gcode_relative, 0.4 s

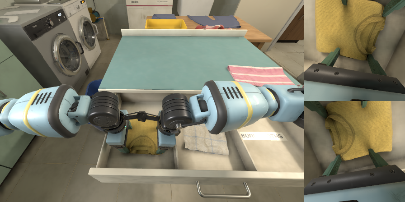R 449 -29 695, 10 16 -98, 99 -1 10, 84. L 451 94 695, 8 -13 -99, -100 2 -8, 84. Base. Head 0 48. Camera 239 0 1150, 67 0 -74, 0 -100 0

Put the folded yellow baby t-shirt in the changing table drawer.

T1 G91 G1 X4.4 Y0.1 Z-0.5 A0.0 B0.0 C0.0 S92.0
T2 G91 G1 X3.4 Y0.2 Z0.3 A0.0 B0.0 C0.0 S91.8
